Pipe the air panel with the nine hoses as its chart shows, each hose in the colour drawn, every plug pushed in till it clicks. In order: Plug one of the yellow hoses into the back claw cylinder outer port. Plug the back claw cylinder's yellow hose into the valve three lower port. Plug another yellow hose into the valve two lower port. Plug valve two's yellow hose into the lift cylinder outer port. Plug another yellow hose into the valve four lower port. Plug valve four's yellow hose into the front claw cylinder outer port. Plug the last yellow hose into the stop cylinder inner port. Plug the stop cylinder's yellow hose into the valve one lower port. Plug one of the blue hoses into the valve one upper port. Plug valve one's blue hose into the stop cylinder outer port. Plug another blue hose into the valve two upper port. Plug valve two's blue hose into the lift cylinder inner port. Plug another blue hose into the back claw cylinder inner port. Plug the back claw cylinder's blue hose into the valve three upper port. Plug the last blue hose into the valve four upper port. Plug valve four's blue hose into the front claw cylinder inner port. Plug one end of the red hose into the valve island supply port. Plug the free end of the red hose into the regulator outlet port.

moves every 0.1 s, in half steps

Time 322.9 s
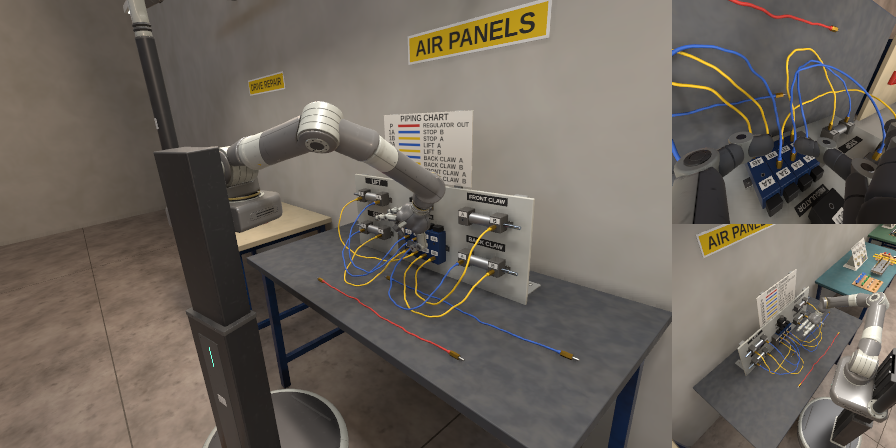C518 R550620554481581556449444565024t500475658i530625657m500523660r470625656e489511478

B500500483
B500500476
R499498498 B500500469
B500500463
R499500498 B500500457
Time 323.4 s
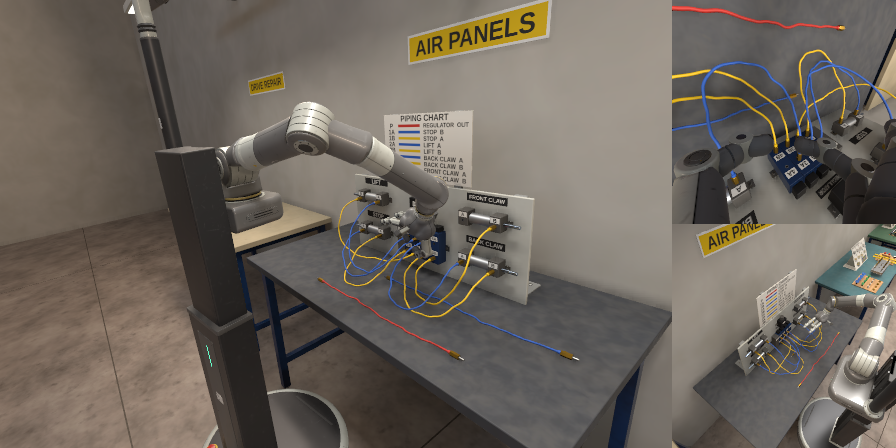C518 R553620537488581557456444570024t500475658i530625657m500523660r470625656e483511470

B500500451
B500500446
B500500441
B500500436
B500500431
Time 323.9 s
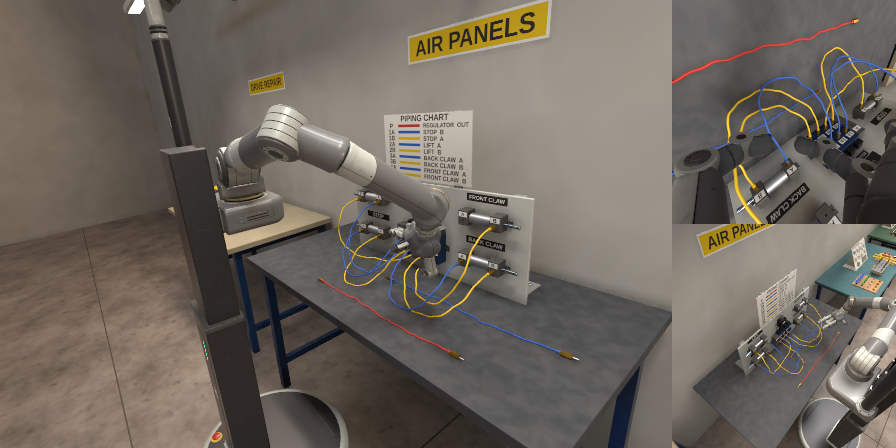C518 R551620504501581559473444578024t500475658i530625657m500523660r470625656e470511455

R499500498 B500500428
B500500425
B500500423
B500500420
B500500419
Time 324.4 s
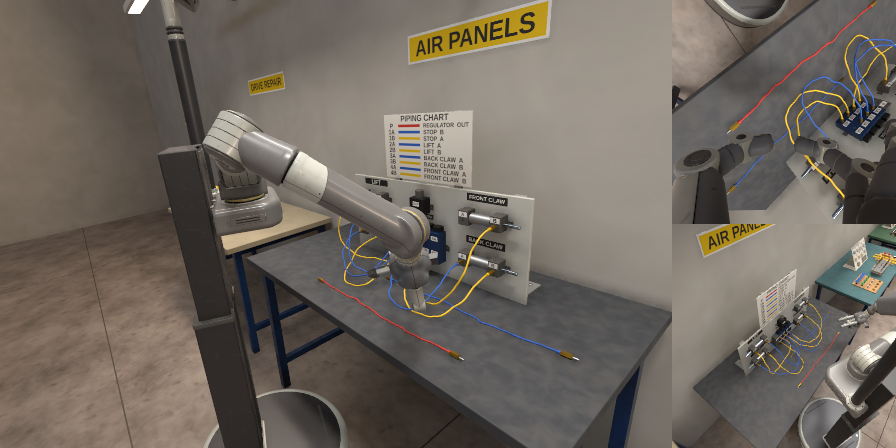C518 R538620461518581556498444583024t500475658i530625657m500523660r470625656e446511439

B500500418
B500500418
B500500418
B500500419
B500500421
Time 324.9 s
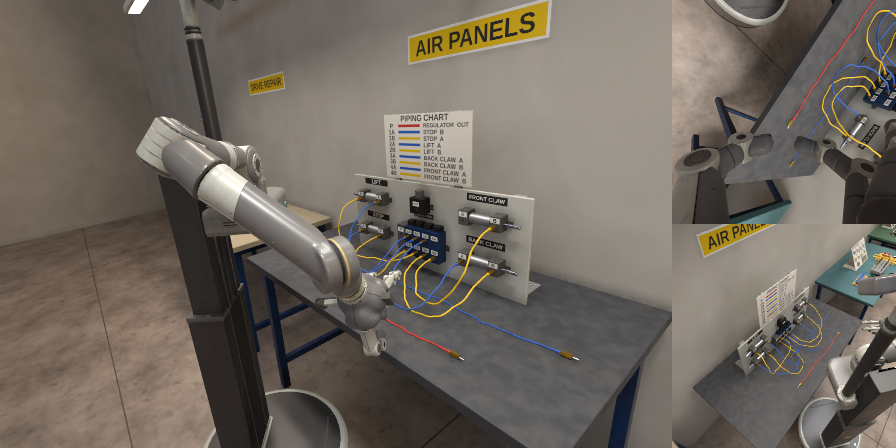C518 R511620423535581547524444579024t500475658i530625657m500523660r470625656e417511431

B500500423
B500500425
B500500428
B500500432
B500500437
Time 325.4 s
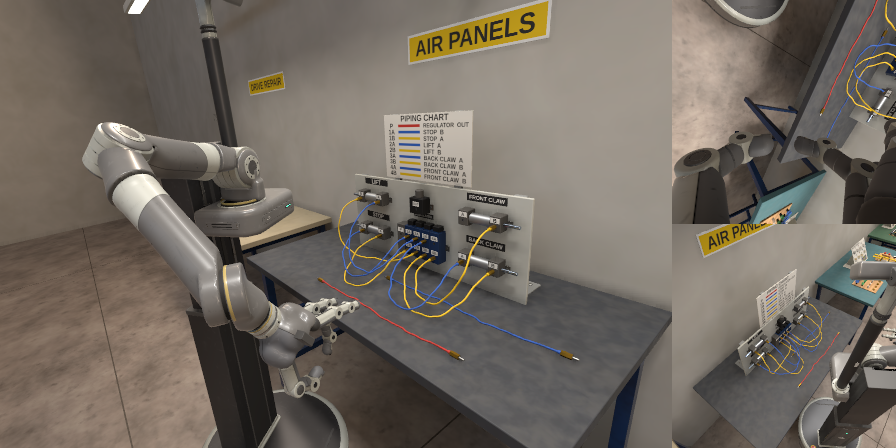C518 R479620398547581536545443569024t500475658i530625657m500523660r470625656e390511432

B500500442
B500500447
B500500452
R502498501 B500500458
B500500464
